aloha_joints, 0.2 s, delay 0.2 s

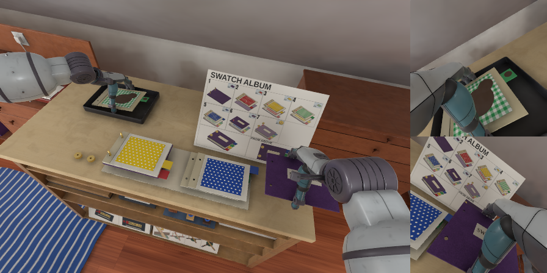R joints 84 73 -54 100 71 -59 17, 758 -478 131, -1 0 -100, 99 15 -1, 119, tips 22 -24 145, 30 140 147, 6 136 151. L joints 101 46 -80 80 52 -55 54, 925 285 27, 2 -9 -100, -99 -15 0, 119, tips 21 20 147, 30 -139 148, 6 -139 149. Torso joints 407. Base. Camera 369 -301 672, 61 19 -77, 37 -92 7
[1.757, 0.795, -1.393, 1.403, 0.911, -0.963, 0.937, 1.00, 0.021, 0.020, 0.147, 0.030, -0.139, 0.148, 0.006, -0.139, 0.149, 1.475, 1.270, -0.936, 1.743, 1.231, -1.027, 0.301, 1.00, 0.022, -0.024, 0.145, 0.030, 0.140, 0.147, 0.006, 0.136, 0.151, 0.407, 0.000, 0.000, 0.000]

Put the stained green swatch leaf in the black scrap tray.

[1.754, 0.795, -1.393, 1.402, 0.906, -0.960, 0.939, 1.00, 0.021, 0.011, 0.150, 0.030, -0.132, 0.151, 0.006, -0.135, 0.150, 1.475, 1.270, -0.935, 1.744, 1.230, -1.028, 0.301, 1.00, 0.020, -0.020, 0.146, 0.029, 0.128, 0.151, 0.006, 0.130, 0.152, 0.407, 0.000, 0.000, 0.000]
